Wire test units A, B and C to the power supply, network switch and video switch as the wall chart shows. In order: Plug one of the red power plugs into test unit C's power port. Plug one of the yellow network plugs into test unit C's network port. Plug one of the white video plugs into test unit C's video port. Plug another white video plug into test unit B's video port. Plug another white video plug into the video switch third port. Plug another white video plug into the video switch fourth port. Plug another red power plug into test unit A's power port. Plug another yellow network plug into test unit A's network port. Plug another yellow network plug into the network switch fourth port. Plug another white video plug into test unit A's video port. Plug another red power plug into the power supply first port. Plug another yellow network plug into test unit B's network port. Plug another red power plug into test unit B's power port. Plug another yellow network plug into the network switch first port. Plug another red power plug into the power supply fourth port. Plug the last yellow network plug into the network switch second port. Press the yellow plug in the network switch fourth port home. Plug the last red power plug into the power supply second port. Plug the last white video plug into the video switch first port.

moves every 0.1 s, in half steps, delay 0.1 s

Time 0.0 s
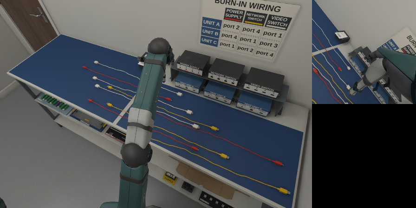C552 R494653417501600500529500596096t515488623i521606624m504606625e466645315

hold
Rm500498500
Ri498500500m500481499
Ri496500500m500456485
Ri495500500m501445462
Rm502459456
Ri498500500
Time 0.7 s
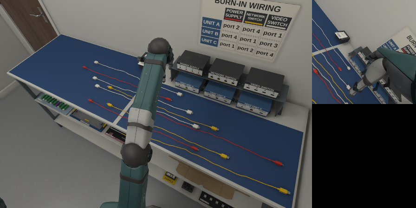C552 R494653417501600500529500596076t515488623i517605624m505553600e466645315

Rm501496487
Rm501499493
Rm500500495
R500496500
R500486500e500486500
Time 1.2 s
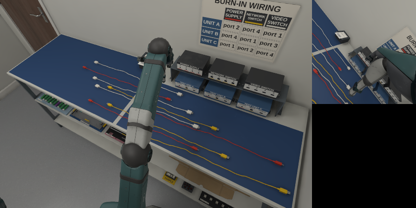C552 R494653417501600500529500596072t515488623i516605624m506544575e466645315

R500476500e499470497
R500464500e500462500
R500452500e501464507
R500446500e504466511
R500452500e502462505
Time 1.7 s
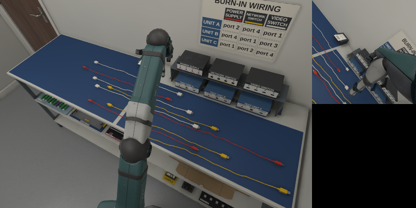C552 R494643417501600500529500596072t515488623i516605624m506544574e466638316

R500456500e501460503
R500458500e500460500
R500460500e500460500
R500464500e499458497
R500462500e499458497
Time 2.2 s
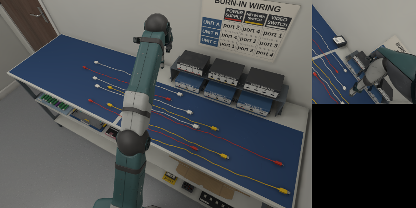C552 R494630417501600500529500596072t515488623i516605624m506544574e467625316

R500458500e500458500
R500458500e500458500
R500458500e500460500
R501460498e501458498
R500462500e499458497
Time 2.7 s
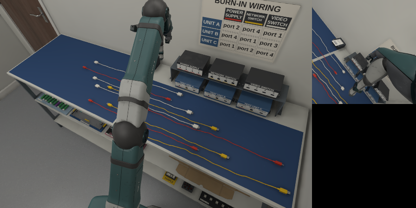C552 R494619417501600500529500596072t515488623i516605624m506544574e466614316

R500468500e498452490
R500482500e497460488
Re499482493
hold
hold
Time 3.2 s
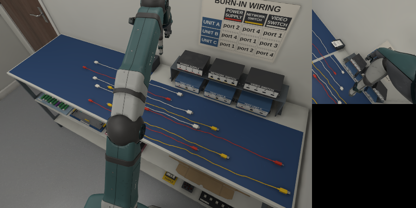C552 R494614417501600500529500596072t515488623i516605624m506544574e466606315

hold
R483506508500496500500t500502501i500498501
R467516516500492500500t500512501i499489501
R455522521501490498500i499489501
R452522520501490498500t500512501i500486501
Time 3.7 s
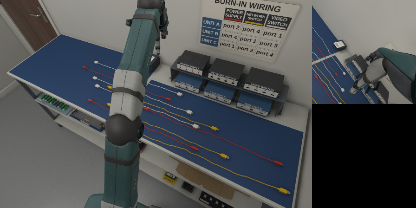C552 R489617419501600500525500597063t515493624i515598625m506544574e465606315

R444526521500488500500t500507499i500487500
R437530522498486499500t500506499i500488500
R424536523499484497500t500509500i500489500
R413542522501482498500t500511500i500488500
R401546519501480498500t500510500i500488500
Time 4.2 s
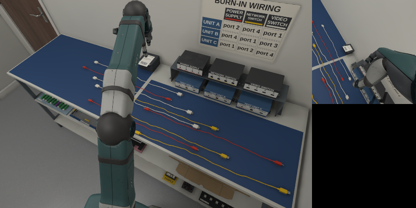C552 R469627426503600500510500600036t515510625i515577626m506544574e458605314

R391552517501478498500t500509500i500495500
R379560511501476498500t500509500i500494500
R368564501501474498500t500509500
R357570490501472498500t500503499i500493499
R349576480501470498500t501516496i502482495m500500497
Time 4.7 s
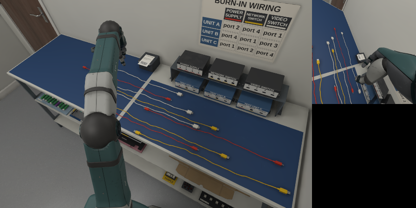C552 R440642428505600501489500599019t515522625i515568626m506544574e450603312

R342580466501468498500t500505499i500496499m501500500
R342582452501468498500t501513497i502490497m500500498
R345584436501468498500t500495502i499510503m500500502
R347586422501466498500i499509502
R355584408501466498500t499493502
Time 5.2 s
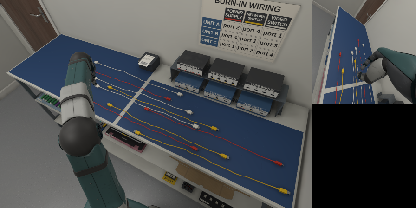C552 R400664416507600503459500591007t516531623i516561624m506543573e440601307

R365584397501468498500
R379580388503468499500
R391576382503468499500
R405570380501470498500
R420566380501472498500
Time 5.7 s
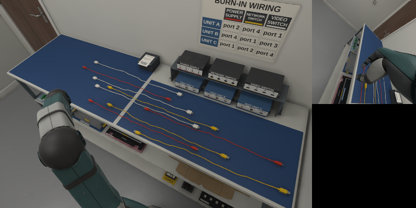C552 R365688385508599508431500572015t515526624i516568625m506544575e430598297

R436560385500474500500
R447552390500476500500
R459546398500478500500
R468542406500480500500
R476536417500482500500
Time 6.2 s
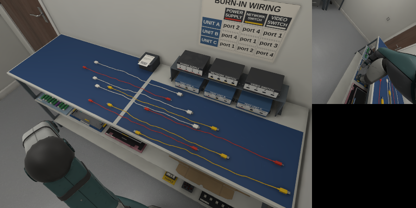C552 R353703357507599511417500555015t515526624i516568625m506544575e427597290

R483530426500484500500
R487526432500486500500
R490522440500488500500
R493520448500490500500
R497518454500490500500
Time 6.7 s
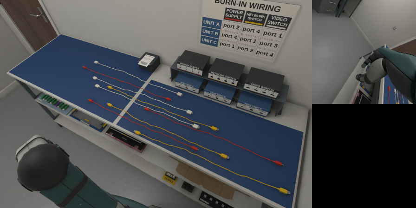C552 R350709341506599513411500545015t515526624i516568625m506544575e426596287

R498510471
R497502488498498499500
hold
hold
R500500500
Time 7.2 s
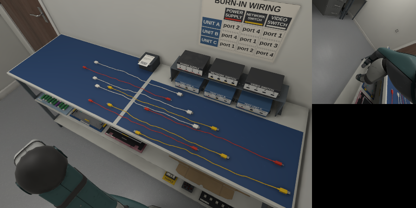C552 R350711336506599513409500542015t515526624i516568625m506544575e426596285

B500500495
B500500486
B500500475
R502500501 B500500465
B500500456
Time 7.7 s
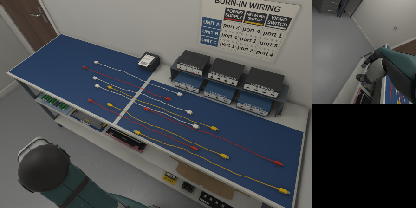C552 R354711342507599512412500547015t515526624i516568625m506544575e427596286

R502500501 B500500449
B500500441
B500500434
R502500501 B500500429
B500500426
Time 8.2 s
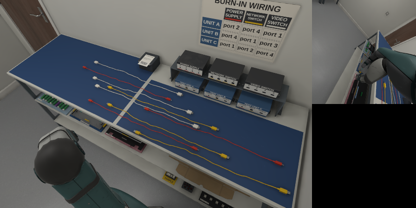C552 R376711360509599510424500565015t515526624i516568625m506544575e434596290

R502500501500500500500 B500500423
B500500421
B500500420
B500500422
B500500424
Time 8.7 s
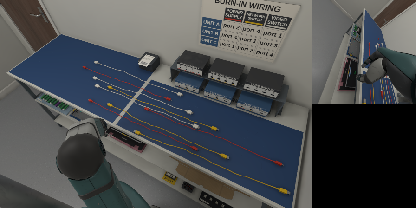C552 R411711376512599507446500584015t515526624i516568625m506544575e446596292

B500500428
B500500432
B500500438
B500500446
R498498499 B500500454
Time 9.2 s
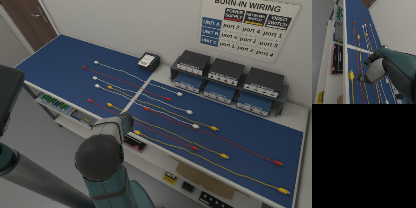C552 R447711381513599504472500596015t515526624i516568625m506544575e458596290

B500500463
B500500472
B500500482
B500500491
R498500499 B504500492
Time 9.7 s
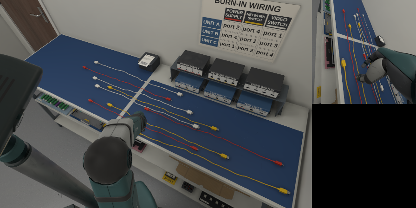C552 R458711381514599502481500598015t515526624i516568625m506544575e461596289

B512500482
B521499467
R506502501 B529499452
R504500500 B536498442
B541498434
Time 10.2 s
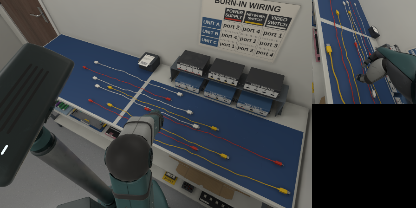C552 R483711381514599501493500600015t515526624i516568625m506544575e472596290

B544497431
B543497430
B541498435
B536498443
B529499452
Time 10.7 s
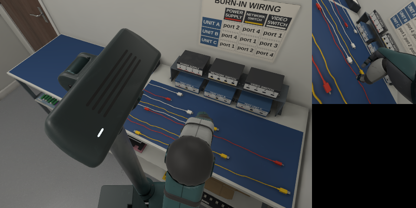C552 R537711373514599497518500598015t515526624i516568625m506544575e504596287

B521499466
B512499481
R497500501
R496500500 B501500499
B502500498
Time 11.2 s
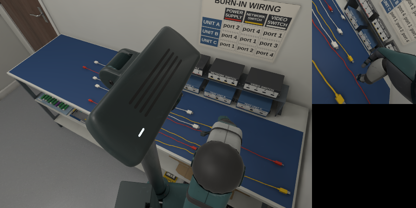C552 R555711366513599496527500596015t515526624i516568625m506544575e517596284

R503500499 B503500496
B503500494
B504500493
B505500491
B506500490
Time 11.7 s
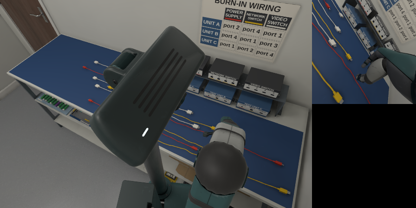C552 R559711365513599496529500596015t515526624i516568625m506544575e519596283

B507500489
B508500488
B508500487
B508500486
B509500485
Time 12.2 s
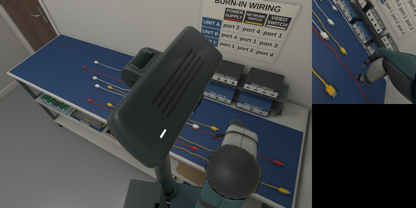C552 R569711360513599495534500594015t515526624i516568625m506544575e525596281

B510499484
B510499484
B510499484
B511499484
B511499484
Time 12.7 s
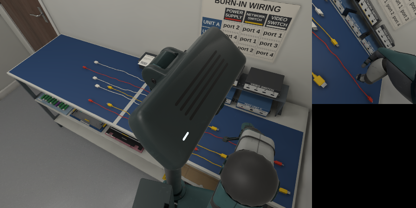C552 R580711355513599494539500592015t515526624i516568625m506544575e530596278

B510499484
B510499484
B511499483
B511499484
B510500485
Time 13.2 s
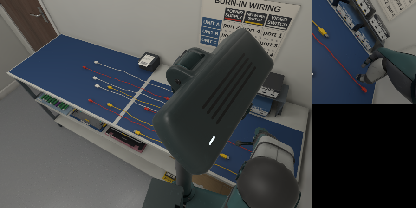C552 R592711348512599494545500589015t515526624i516568625m506544575e537596274

B509500486
B509500485
B509500485
B508500486
B507500488
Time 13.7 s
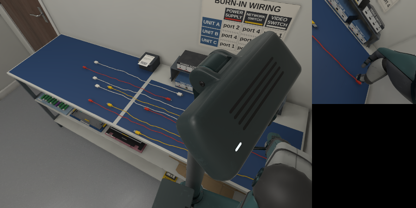C552 R602711341512599493550500587015t515526624i516568625m506544575e543596271

B506500489
B506500490
B506500491
B505500493
B503500494
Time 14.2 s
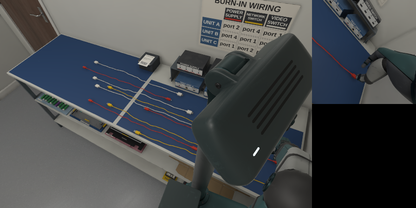C552 R608711336512599493553500585015t515526624i516568625m506544575e547596268

B502500495
hold
hold
hold
hold
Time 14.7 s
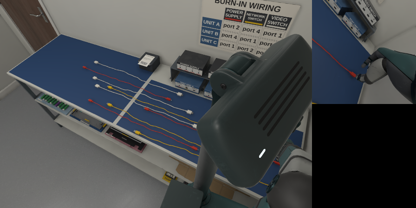C552 R610711335512599492554500584015t515526624i516568625m506544575e549596267

hold
hold
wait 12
R529518494497500497500
R558536489496500494500
R568542487497500492500
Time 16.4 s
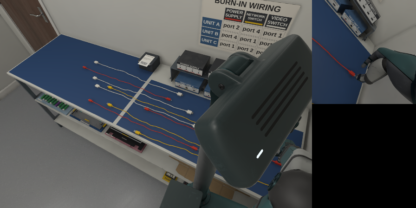C552 R614714334513599491554500584015t515526624i516568625m506544575e550597268

R557536486496500494500
R534520489497500497500
hold
R501500498501500498500
hold
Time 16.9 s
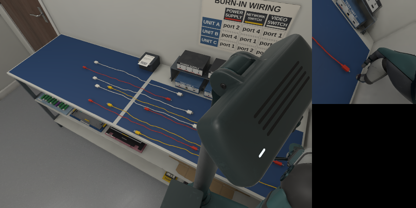C552 R624720332517598488554501584015t515526624i516568625m506544575e559602273

hold
R489526510500496500500
R478552523500492500500
R478560525500492500500
R480556520500494500500
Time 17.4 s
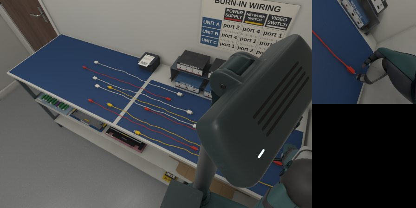C552 R621729335518598489551500586015t515526624i516568625m506544575e562606278

R486546511
R494532504
R497516501
R498510499
hold
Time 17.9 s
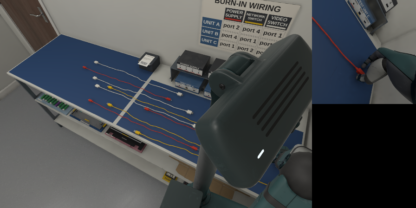C552 R619735337518598490550500587015t515526624i515567625m506544575e565609282

hold
R501488498
R505466494t501500500i500501500
R513446486500504500500
R519440478500508500500
R522448477500508500500
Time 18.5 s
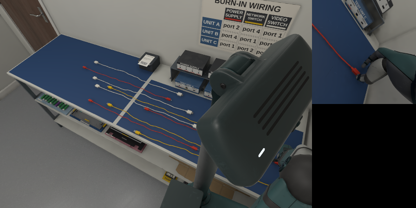C552 R620729335518598489551500586015t515526624i515568625m506544575e562606278

R519460482
R511478490500502500500
hold
R501500498
R501500498500500500500
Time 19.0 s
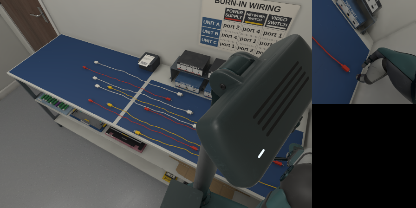C552 R624720332517598489554500584015t515526624i515568625m506544575e559602273

hold
hold
R488526512500496500500
R477552522500494500500
R476560524500494500500
R480556520500494500500
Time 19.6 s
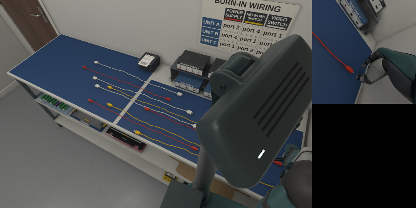C552 R621727335517598489552500586015t515526624i515568625m506544575e562606278

R488546512
R496534505
R497518501
Rt500501500
Rt500503500i500498500m500500499
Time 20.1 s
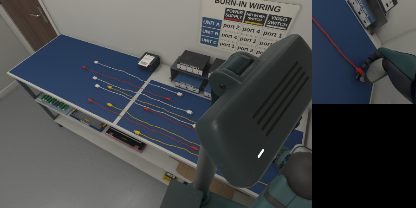C552 R619735337518598490550500587015t515526624i515568625m506544575e565609282

Rt501508499i501493499m500500497
Rt501513497i502488497
Rt502516496i503485496m500500497
Rt502516496i502489497m500500497
Rm500500497
R503504503i500496499m500500497
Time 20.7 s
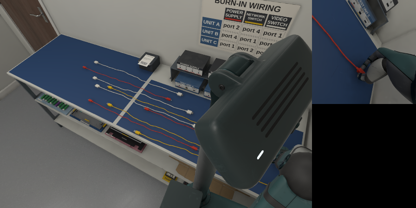C552 R619736336517598489550501587004t514531623i517556622m506544570e565609282

R503482503t503513497i500495499m500500497
R501460503i500493498m500500497
R498466499t502508498i501493498m500500497
Rt500503500i500496499m500500497
Rt500501500i500497499
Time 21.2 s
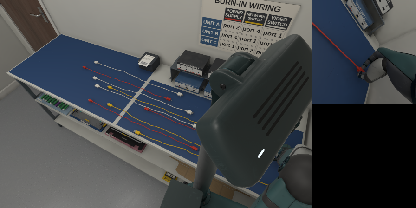C552 R619730337518598490550500587002t515534623i516558624m506544565e562606279

R500500500m500501498
Rt500504499m500501499
hold
R499500502496494498500
R496500509483474494500
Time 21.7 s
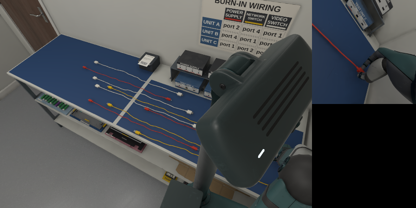C552 R619730337518598489549501587003t514533624i516558624m507545563e562606279

R489498515467454491500i500496499
R485500519457434489500i501496499
R484500521452422489500
R482500520451418491500t500506499i501494499
R481500518455416493500t500507498i501493498
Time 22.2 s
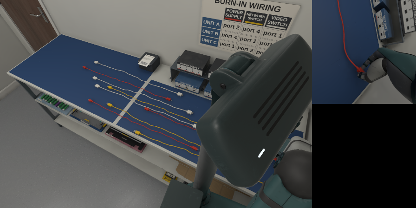C552 R617730340535589472505528596003t514533624i516558624m507545563e561608283

R481500518458412496500t500509498i501491497
R482498516459412499500t501510497i501490496
R483498514462410502500t502511496i502489495
R487500514467412505500t501512496i502488495
R495506522473420507500t501513496i502487495
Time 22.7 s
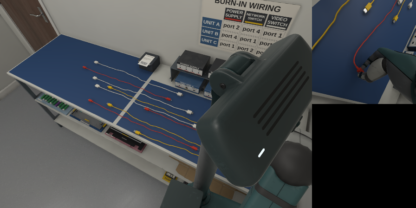C552 R613729345560577480440560553002t514534624i516557624m507545563e561612290

R503514532479432508500
R512522541489460506500
R518522539
R513514524
R504504506500500500500t502511497i502490496
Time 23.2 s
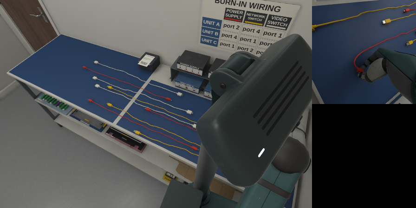C552 R614733354562579498422562507002t513534624i516556624m507545563e564621298

Rt501506499i501494498m500500499
Rt501504499i501496499
Rm500500501
Rt500503499i500498499m500500501
Rt500501500i500499500
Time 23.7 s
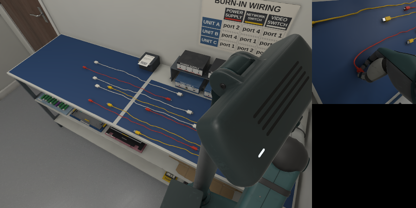C552 R615734355562579498421561507003t513533624i517557624m507545563e565622299

Rt500498500i500502500
Rt500496500i500504500
Rt501493500i500507500m500500502
Ri499508501m500498504
Rm500498505
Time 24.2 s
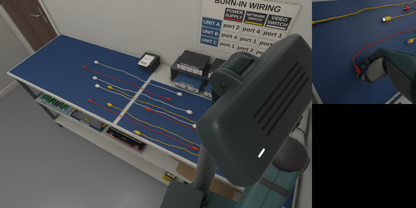C552 R615734355562579498422562507011t514528624i516562624m507545564e565622299

Ri499506501m500498505
R498486499t501499500i499507501m500501506
R496460500i498508501
R496446500506518496500t501500500i499503501m500501504
R499450497516550494500i500499500
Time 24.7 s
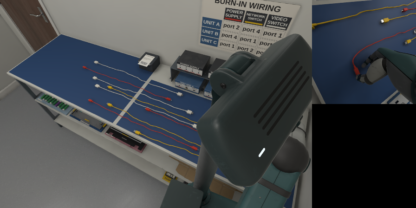C552 R615730355562579498422562508016t515525624i515570625m507543572e564620297

R503464497523574493500
R508478497528582495500
R509486495532584497500i500499500
R509488495535586500500
R507488494538584504500
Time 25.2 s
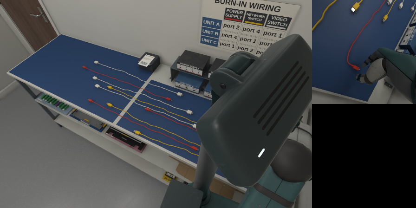C552 R616721353554580474455554571016t515525624i515569625m507543574e560611289

R508488493539582507500
R510486492542580510500
R511486490543580511500
R510488487546578514500
R509488484548576515500
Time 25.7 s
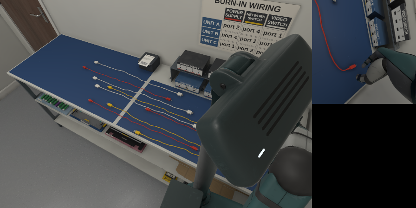C552 R617718351528593475514522597016t515525624i515569625m507543574e559607283

R510488483551574519500
R508490482554570520500
R508490482556568521500
R509492480560566523500
R507494479562562524500
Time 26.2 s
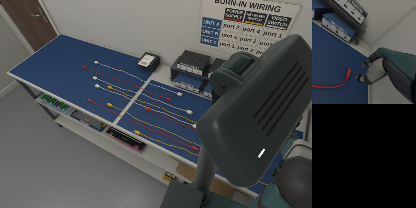C552 R619715348504599513574488566016t515525624i515569625m507543574e557602276

R507496479563558526500
R506496481566554528500
R505498480571552528500
R504500482567542526500
R504502486555532523500
